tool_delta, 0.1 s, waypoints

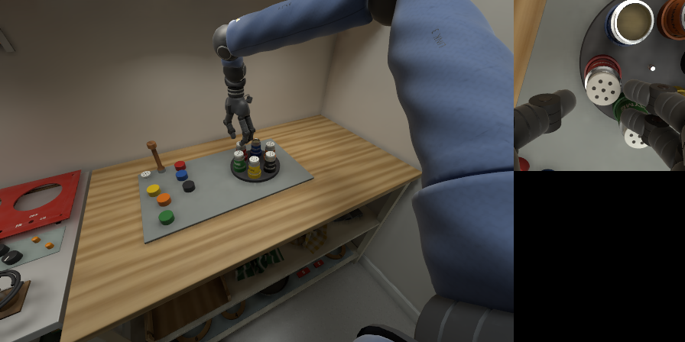R -78 438 746, -1 100 0, 74 0 -68, 44, tips 0 -34 176, 15 32 178, -15 33 178. Base. Camera 1434, 0 64 77, 100 0 0

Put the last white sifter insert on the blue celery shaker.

R386474510499500500517t500492500i500509500m500508500 B500500500
